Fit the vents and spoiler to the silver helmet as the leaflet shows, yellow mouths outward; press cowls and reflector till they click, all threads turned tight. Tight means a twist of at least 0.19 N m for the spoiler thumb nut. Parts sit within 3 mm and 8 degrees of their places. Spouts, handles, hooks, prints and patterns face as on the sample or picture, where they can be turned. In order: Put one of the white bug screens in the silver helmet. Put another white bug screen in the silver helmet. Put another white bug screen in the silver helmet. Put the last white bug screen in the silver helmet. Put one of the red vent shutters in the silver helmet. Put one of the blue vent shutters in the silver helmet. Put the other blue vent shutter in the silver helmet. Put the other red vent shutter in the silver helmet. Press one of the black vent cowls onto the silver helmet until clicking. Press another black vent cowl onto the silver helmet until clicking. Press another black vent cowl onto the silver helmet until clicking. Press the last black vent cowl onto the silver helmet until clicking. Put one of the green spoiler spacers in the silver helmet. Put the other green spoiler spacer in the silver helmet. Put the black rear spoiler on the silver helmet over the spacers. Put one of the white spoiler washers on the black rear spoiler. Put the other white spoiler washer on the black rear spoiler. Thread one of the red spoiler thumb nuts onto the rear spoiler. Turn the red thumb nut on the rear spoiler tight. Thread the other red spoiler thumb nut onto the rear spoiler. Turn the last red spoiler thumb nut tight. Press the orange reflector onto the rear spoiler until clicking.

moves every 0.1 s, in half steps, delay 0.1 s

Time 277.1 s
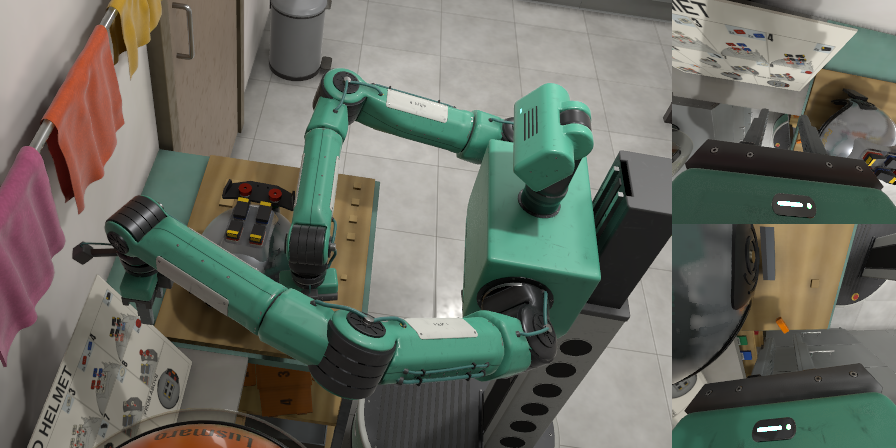C548 R515810452507599489598495522027e524742549 L445759424500600500510500600045e526710379

R506548488494458504500
R506538492496470502500
R502524496496482502500
R502514498498490502500
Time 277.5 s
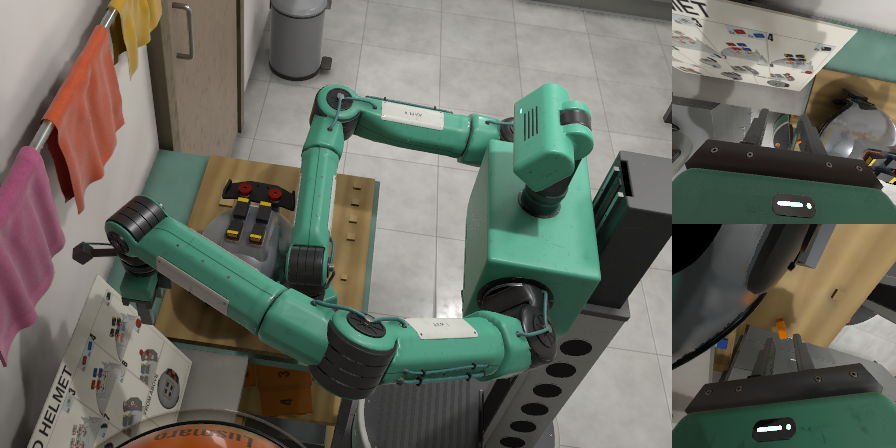C548 R515820449508599488588499548027e523749547 L445759424500600500510500600045e526709379

R502506502
hold
hold
hold
